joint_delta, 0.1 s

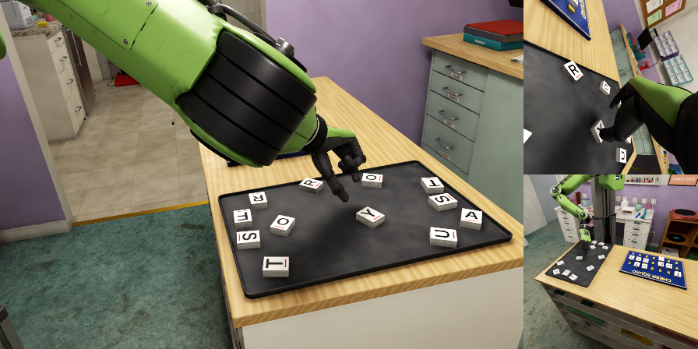R joints -31 60 111 -52 46, 369 -490 949, 1 -45 -89, 98 -15 8, 30, tips 15 16 124, 15 78 126, 7 43 74, -10 40 66. Torso joints 850. Base. Camera -300 -601 1344, 81 34 -48, 35 -93 -7

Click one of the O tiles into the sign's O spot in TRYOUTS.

R401590552512652501t500500500i500501500m500500499r500500500 B500500500
